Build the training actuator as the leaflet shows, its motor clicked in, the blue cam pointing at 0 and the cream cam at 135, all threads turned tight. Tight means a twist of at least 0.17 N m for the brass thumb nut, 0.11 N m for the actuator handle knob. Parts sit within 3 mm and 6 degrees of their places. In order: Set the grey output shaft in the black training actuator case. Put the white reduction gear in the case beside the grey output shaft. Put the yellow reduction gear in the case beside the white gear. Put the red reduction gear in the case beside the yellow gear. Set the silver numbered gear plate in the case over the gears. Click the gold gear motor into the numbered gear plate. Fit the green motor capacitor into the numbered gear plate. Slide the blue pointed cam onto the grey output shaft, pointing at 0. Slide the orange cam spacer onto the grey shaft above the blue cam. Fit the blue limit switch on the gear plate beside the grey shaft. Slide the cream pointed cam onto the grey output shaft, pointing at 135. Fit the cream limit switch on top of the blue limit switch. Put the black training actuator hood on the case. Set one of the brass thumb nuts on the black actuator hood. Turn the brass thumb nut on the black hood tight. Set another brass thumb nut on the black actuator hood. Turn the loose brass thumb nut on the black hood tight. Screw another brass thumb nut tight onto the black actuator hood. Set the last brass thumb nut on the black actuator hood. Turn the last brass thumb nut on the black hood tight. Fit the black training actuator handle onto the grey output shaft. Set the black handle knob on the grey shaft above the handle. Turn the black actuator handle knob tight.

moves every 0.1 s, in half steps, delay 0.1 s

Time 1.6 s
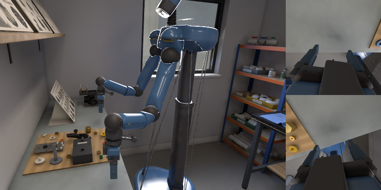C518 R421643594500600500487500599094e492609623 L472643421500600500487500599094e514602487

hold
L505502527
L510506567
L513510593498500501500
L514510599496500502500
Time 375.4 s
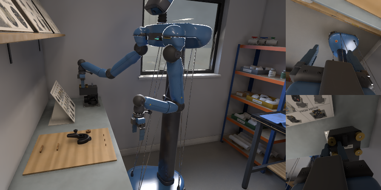C518 R355623687499600499468500595028e428580659 L497650509500600500455500589094e563611550

R439502478
R469502480
R514502493
R557498510
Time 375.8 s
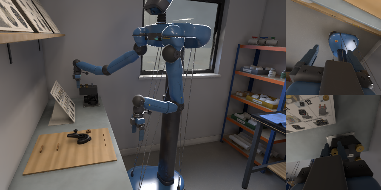C518 R348624683500600500468500595028e424575658 L496650509500600500455500589094e562611550

R565496520
R535496520
R487498509
R443500490
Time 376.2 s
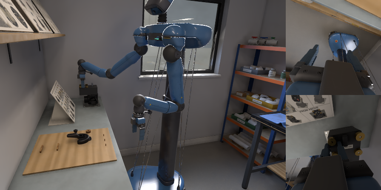C518 R356623687499600499469500595029e429580659 L497650509500600500455500589094e563611550

R439502478
R468502478
R514502493
R558498512
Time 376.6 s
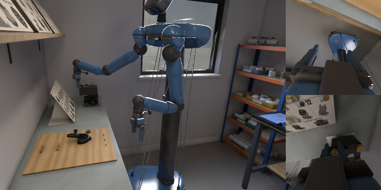C518 R348624683500600500468500595028e424575658 L496650509500600500455500589094e562611550

R565496520
R534496521
R487498509
R444500489
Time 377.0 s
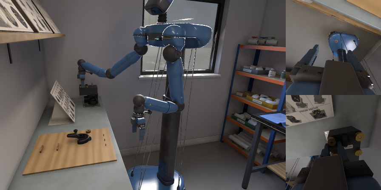C518 R356623687500600499468501595029e429580659 L497650509500600500455500589094e563611550

R437502479
R466502479
R514502493
R557498510
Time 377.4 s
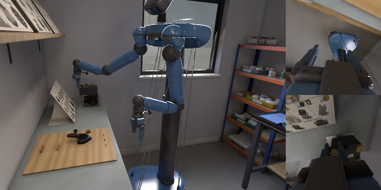C518 R348624683500600500468500595028e424575658 L496650509500600500455500589094e562611550

R565496520
R535496520
R487498509
R443500490
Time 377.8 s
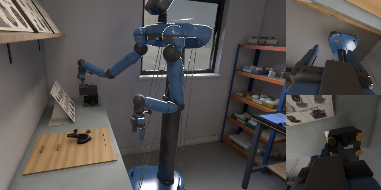C518 R356623687499600499469500595029e429580659 L497650509500600500455500589094e563611550

R437502483
R464500492
R489500501
hold
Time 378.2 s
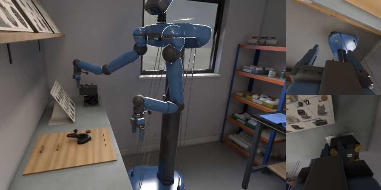C518 R347624684500600500469500595028e423572659 L496650509500600500455500589094e562611550

hold
hold
R505498493
R512500489
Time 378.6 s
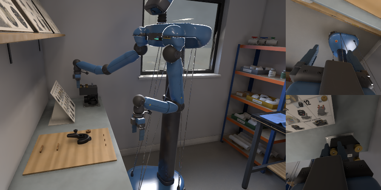C518 R347623684499600500469500595028e423573659 L496650509500600500455500589094e563611550

R538502500
R563500517
R549500520
R513500516
